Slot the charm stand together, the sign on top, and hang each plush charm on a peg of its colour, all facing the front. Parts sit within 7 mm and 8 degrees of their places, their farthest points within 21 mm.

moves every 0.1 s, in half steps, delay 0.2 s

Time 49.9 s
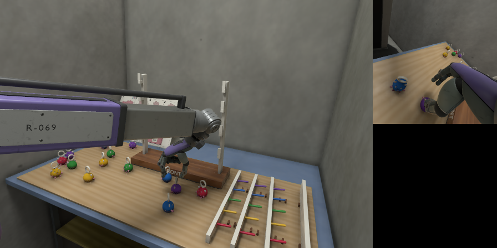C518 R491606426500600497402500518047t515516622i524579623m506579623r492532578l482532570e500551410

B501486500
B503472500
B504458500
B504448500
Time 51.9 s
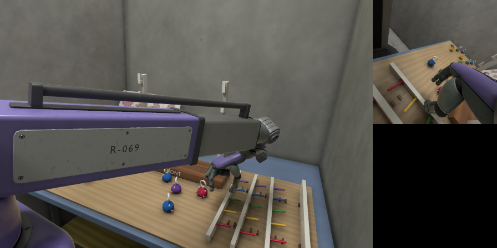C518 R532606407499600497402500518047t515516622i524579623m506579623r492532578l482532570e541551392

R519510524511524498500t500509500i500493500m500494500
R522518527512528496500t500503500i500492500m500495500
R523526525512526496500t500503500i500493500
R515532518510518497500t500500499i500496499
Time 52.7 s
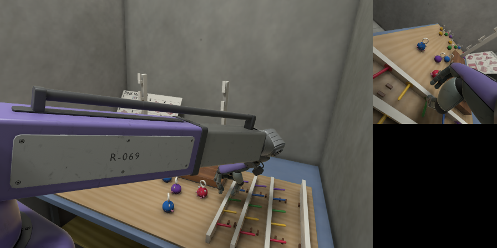C518 R538615416504600508410500543022t515529621i524566623m506565623r492531577l482532570e544559388

Rt500499501i500500499m500501500r499500500l500501501
Rt500499501i500502500m500502501
Rr500500501
hold
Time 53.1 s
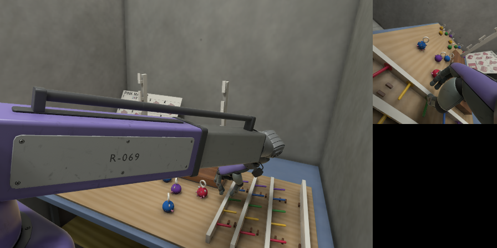C518 R538615416504600508410500543021t515529621i524565622m506565622r491531577l482532570e544559388

hold
R500514500
R502528501
R501536503
R501532503t500503500m500498500
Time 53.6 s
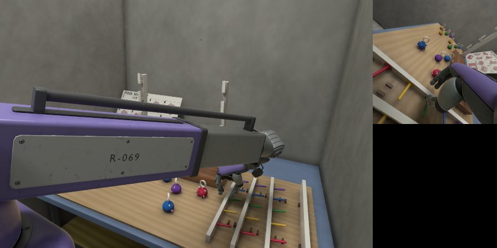C518 R538616416504600508410500543024t515528622i524567623m506567623r491531578l481532571e544560388

R502522501t500506500i500497500m500494500
R501510498
Rt500505500i500497500m500494500
Rt500504500i500497500m500494500
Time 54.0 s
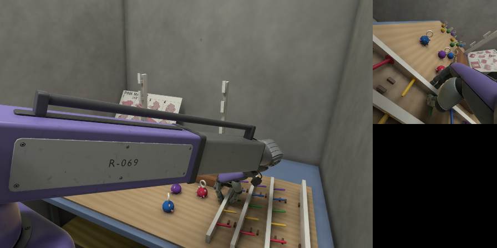C518 R539623416504600508410500543018t515531622i524566623m506563623r491531578l481532571e545566389

R500498500t500504500i500497500m500494500
Rt500499500i500497500m500499500
Ri500496499m500500499
hold
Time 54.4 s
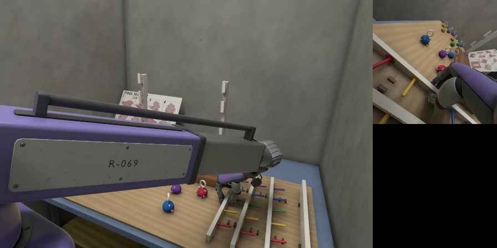C518 R539623416504600508410500543011t515534622i524563623m506559624r491531578l481532571e545566389

hold
hold
Ri500501501
hold
hold
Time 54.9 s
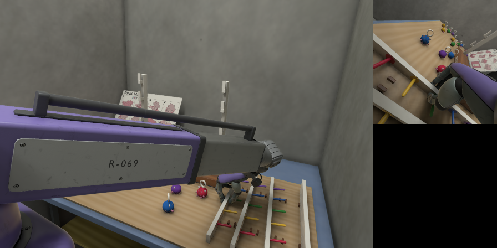C518 R539623417504600508410500543011t515533622i524559622m506559623r491531578l481532571e545566389

Ri500498500
Ri500496499
Ri500495499
Ri500496499
Rt501511496i499497499m500495498r500500498l501500499
Rt502522491i498493497m499490495r500499496l501499496
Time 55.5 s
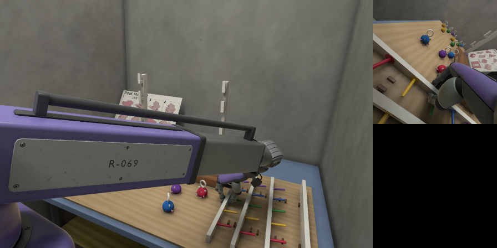C518 R539623417504600508410500543011t515533622i524557622m506559623r491531578l481532571e545566389

Rt504531485i497487496m499486493l502499496
Ri497485495m499485493r500499496l502499496
R499494497r500499496l502500496
R499480497r500499496l501500496
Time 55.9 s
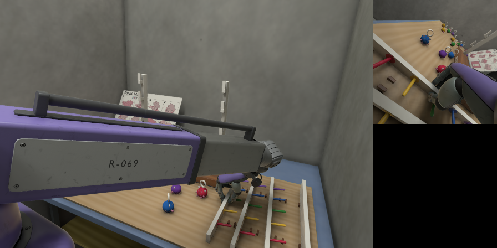C518 R539623417504600508410500543006t515536621i524558622m507557622r492531575l482532567e545566389

R498460499t504529485r500499496l501499496
R497434501499504502500i498488495m495486492r500499496l501499496
R494416504499510502500t505530485i498488496r500499496l501500496
R483436513501522503500t506529485m497485492r500499496l500500497
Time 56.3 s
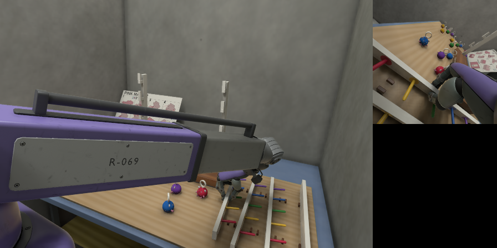C518 R538618417504600508410500543006t514535622i523556621m510557622r492529571l483531562e544560389

R473468522502532501500r500499496l500500498
R467488527502538501500t504529485i496486495m501487493r500500496l500500498
R465488528501540503500
R460484528503538503500
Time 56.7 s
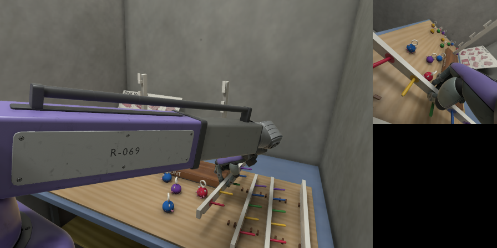C518 R535607420504600507419499559006t516535622i524556621m510556622r492528567l483531558e537552387

R460482528502538501500r500500497
R456482529502540501500
R455480531502540501500
R453478530503538499500
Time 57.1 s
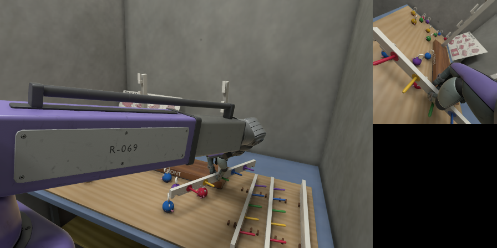C518 R528605426504600507436498577006t515536622i522557622m504556622r492528565l483531556e528550387

R453476532501538498500
R448476533501540498500
R448474533501540498500t503529485m501488494
R446474532500538500500
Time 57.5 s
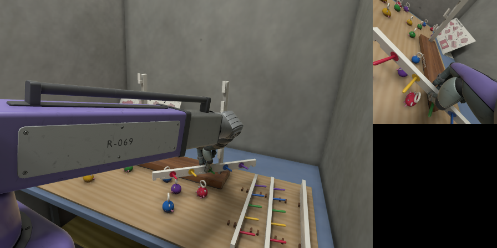C518 R518600433506600505461498592006t515536622i522557622m504556622r492528564l483531556e513547388

R446472534500538500500
R443470535501540498500
R443470535501540498500
R441470536499540497500
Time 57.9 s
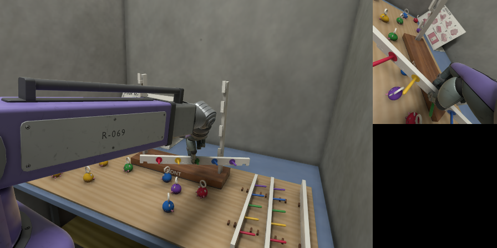C518 R507595440508600502489498599006t515536622i522557622m507556622r492528564l483531556e496542391

R441468536499538497500
R439466536499538497500
R442468537498538499500
R451470538498534499500
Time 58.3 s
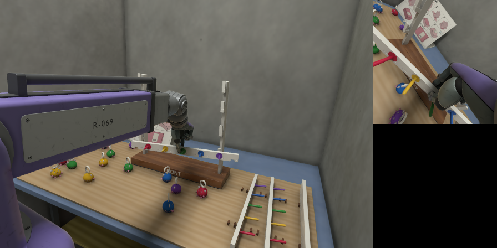C518 R495589448510599499518499598006t515536622i522557622m507556622r492528564l483531556e478537398

R465476539501528498500
R489484538501516498500
R506492536500506500500t502529485i499486495m498487493
R513498534
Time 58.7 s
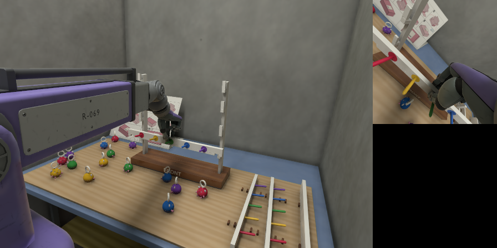C518 R484583458511599495542500591006t515536622i522557622m507556622r492528564l483531556e463532410

R515498529
R509498516
hold
R501498496
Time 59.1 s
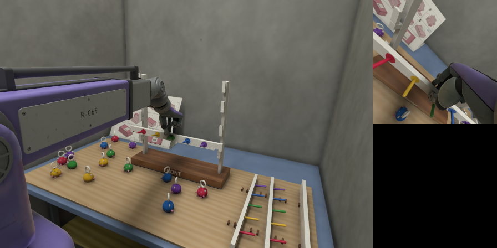C518 R486583464511599494544500590006t514536622i524556622m505557622r492528564l483531556e465531416

hold
hold
hold
hold
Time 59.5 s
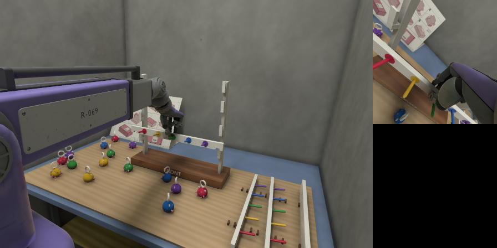C518 R487583465511599495543500590006t514536622i524556622m505557622r492528564l483531556e466532417

hold
R501496496
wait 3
R507496509500502500500
R512496521503502499500
R515498529503502499500
R515498531
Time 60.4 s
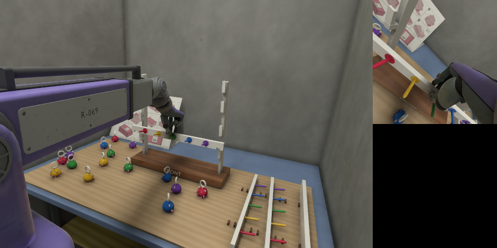C518 R488583466511599495544500590006t514536622i524556622m505557622r492528564l483531556e466531417

R517498531
R515502529
R511514517
R504524506
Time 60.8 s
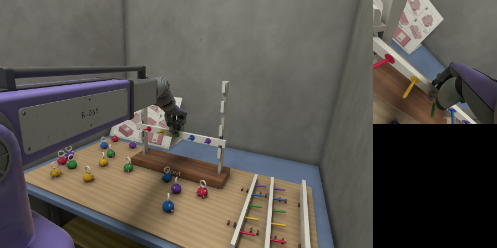C518 R491583473511599495545499589006t514536621i524556622m505557622r492528564l483531556e468532424

R501528498
R501528496
R501524498
R501518498
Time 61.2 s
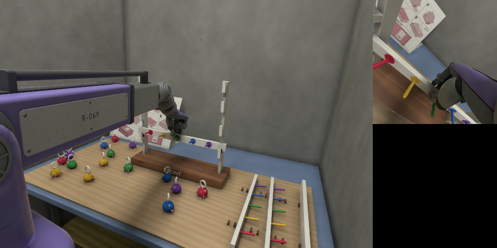C518 R491589475511599495545499589006t514536621i524556622m505557622r492528564l483531556e470537427

R501514498
R503514499
hold
Rt505528486i497486495
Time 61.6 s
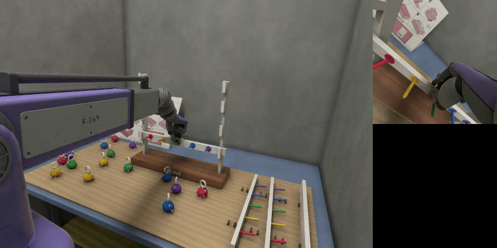C518 R492593475511599495545499589006t514536622i524556622m505557622r492528564l483531556e470540427

R501498498
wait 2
Rt502515494i498493498m500493497r500500499
Rt499500500i499500500m500501500r500501500
Rt500499500i500501500r499500500
Rm500501500r500500499
Rt500500499i500501500m500501500r500500499
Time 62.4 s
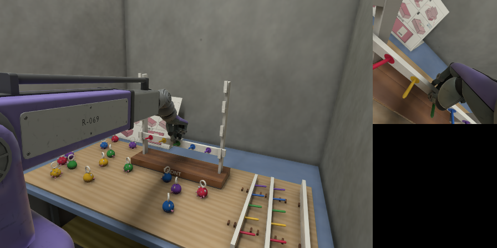C518 R492594475511599496545499589008t514534622i524557622m505558622r492529565l483531556e470541427

Ri500501500m500501500
Rt500496499i500505501m500505500r500500501l500500501
Rt501493500i500510501m500509500r500500503l499500505
Rm501508500r499501509
Rt501498500i499505500m501504500l500501510
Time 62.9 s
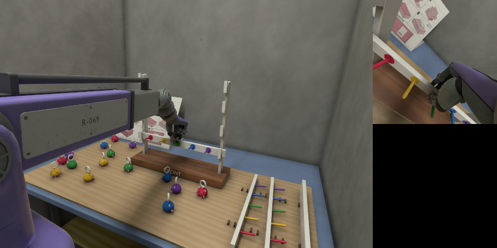C518 R492594475511599495545499589015t514531621i524560622m505561622r492528565l483531556e470541427

Rt501501500r499502508l500501507
Rr500502505l500502507
R501490498r500501503l500501505
R498474499r500501502
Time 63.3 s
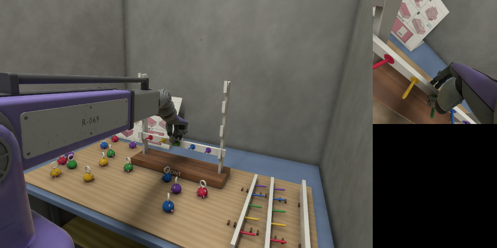C518 R492594475511599495545499589024t515528621i523567623m506567622r491530576l482532566e470541427

R501456492500496500500
R509444475500488500500l500500502
R522454457500478500500
R537478439500470500500
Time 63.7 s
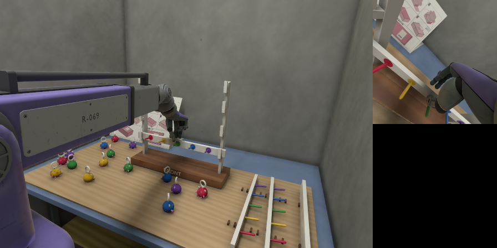C518 R492588475512599496543499590024t515528621i523567623m506567622r491531578l482532569e470537427

R545496427499464502500
R548502424499462502500
R549506428499462502500
R550508431499462502500
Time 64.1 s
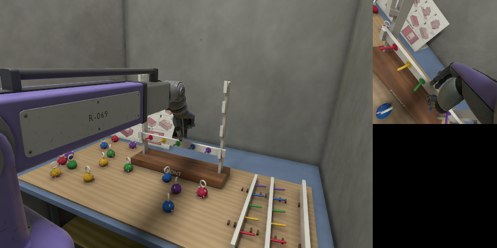C518 R500584460512599499518499598024t515528621i523567623m506567622r491531578l482532570e483533410

R552510431500462500500
R551510433500462500500
R552514436497462501500
R554516438497462501500
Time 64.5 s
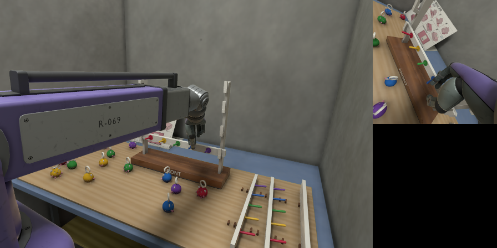C518 R510586447511599502493499600024t515528621i523567623m506567622r491531578l482532570e494534399

R554518438497462501500
R553518440498462499500
R554520443498462499500
R555524445499462502500
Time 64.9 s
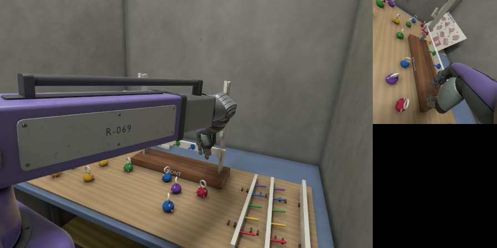C518 R521590434510599504466500594024t515528621i523567623m506567622r491531578l482532570e510537390

R557526448499462502500
R556526450497462501500
R557528452498462499500
R559530453498462499500
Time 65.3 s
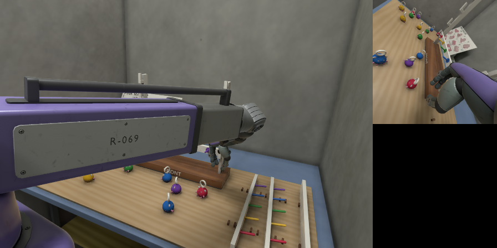C518 R532595423508599507441499581024t515528621i523567623m506567622r491531578l482532570e527541384

R558532455497462501500
R557534459497462501500
R556538462498466499500
R552544467498468499500
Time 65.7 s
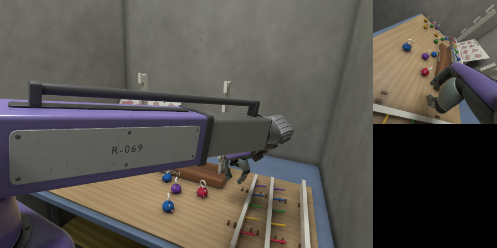C518 R546603413505600508419499558024t515528621i523567623m506567622r491531578l482532570e548549381

R538546477498476499500
R520542490498488499500
R505530498
R501514498
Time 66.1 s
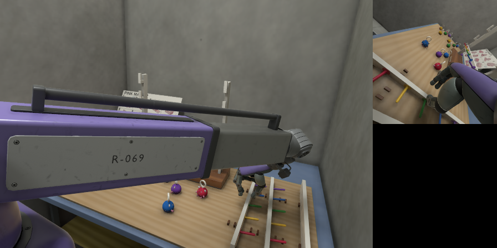C518 R554612408504600508410500543024t515528621i523567623m506567622r491531578l482532570e558557382

R501500498500500500500
hold
R498498499
hold
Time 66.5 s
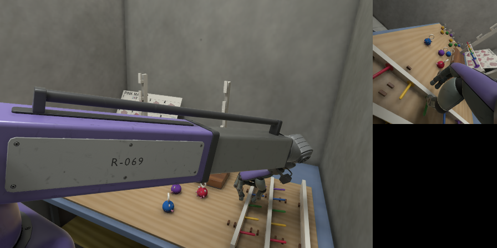C518 R554614408503600508410500543024t515528621i523567623m506567622r491531578l482532570e559559382

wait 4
R498498499
hold
hold
hold
R499514502
R501530504
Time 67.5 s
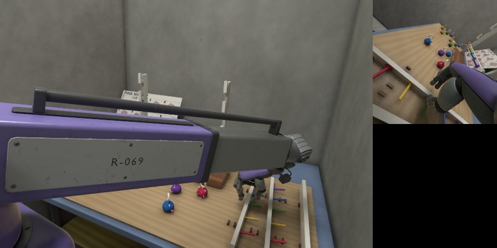C518 R554614408504600508410500543024t515528621i523567623m506567622r491531578l482532570e558559382

R501536504
R501534504
R499524502t500504500i500496500m500496500
R500510500
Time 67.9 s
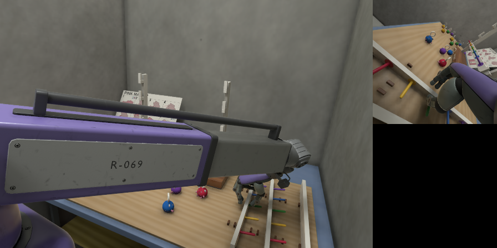C518 R554620409503600508410500543024t515528621i523567623m506567622r491531578l482532570e559563383

Ri500496500
Rt500503500i500496499m500496500
Rt500503500i500496499
Rm500496500
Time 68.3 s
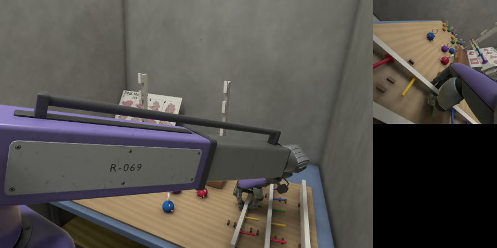C518 R554623409503600508410500543017t515532621i523563623m506563622r491531578l482532570e559566383

Rt500503500m501496500
Rt499503500m501496500
Rt499499500m500501500
hold
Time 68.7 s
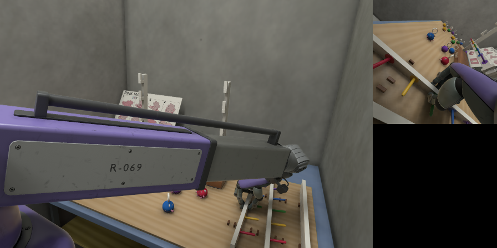C518 R554623409503600508410500543011t516534622i523560622m506559623r491531578l482532570e559566383

hold
Rt501505499i500503501m500497499
Rt501512496i499500500m500493498r500499496l501500498
Rt500501500i500503501m500499500r500500499l500501501
Rt500498501i500499500m500501501
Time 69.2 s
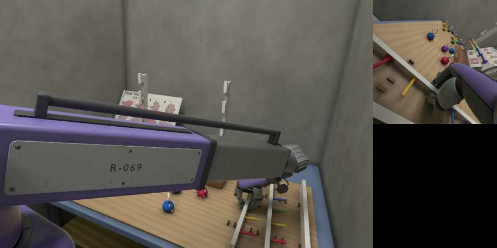C518 R554623409503600508410500543011t515534622i523560622m506560623r491531578l482532570e559566383

Ri501498500m500501500r500500501
Ri501496499
Ri500496499
Ri500496499
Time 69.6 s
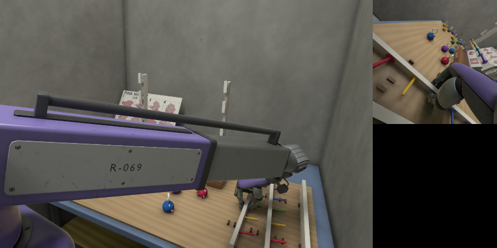C518 R554623409503600508410500543012t515534622i523561623m506560623r491531578l482532570e559566383

Rt500505498i499503500m500498499
Rt501512496i499500500m500495498r500499497l501499498
Rt502518493i499496499m499492497r500499496l501499496
Rt502516494i499492498m499491496r500499496l502499496
Rm499490496r500499496l502500496
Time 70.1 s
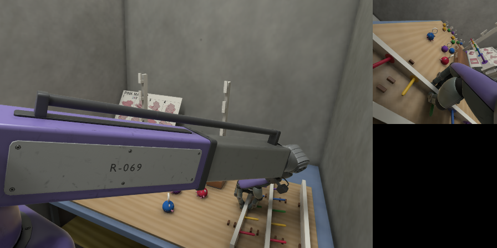C518 R554623409504600508410500543009t515536621i523560622m507560622r491531578l482532570e559566383

Rr500499496l502500496
R498496499r500499496l501499496
R498480499r500499496l501499496
R498460499r500499496l500499496
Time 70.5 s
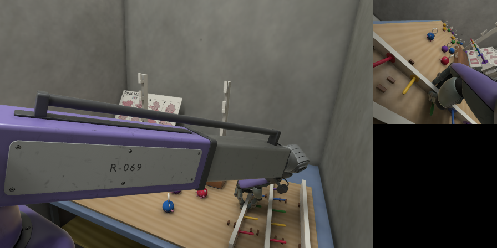C518 R554623409503600508410500543007t515537621i523559622m506559622r492530574l483531565e559566383

R493432502500502500500
R485412507501508498500t501515494r500499496l500500497
R465420520501520498500r500499496
R446438532500532500500
